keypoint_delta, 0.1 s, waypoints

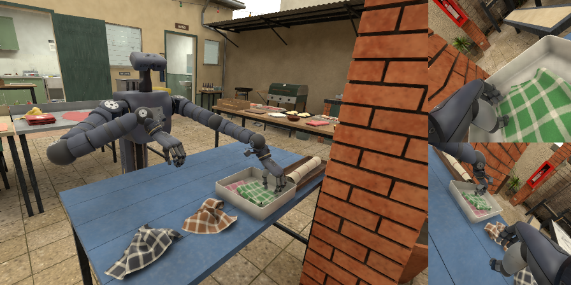R -143 366 807, 13 99 -5, 92 -14 -36, 37, tips 15 21 124, 21 73 125, 4 73 125, -13 73 121, -27 76 109. L 279 498 854, 1 100 -1, -72 1 69, 34, tips 15 -22 124, 21 -71 126, 4 -72 125, -12 -71 121, -27 -73 109. Base. Camera 529, 1 32 95, 100 -4 0

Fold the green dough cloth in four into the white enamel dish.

R500499500504500498496501500t500500500i500500500m500500500r500499500l500500501 L500504501498500501504499495t499501499i500500500m500500500r499500500l500500499 B500500500
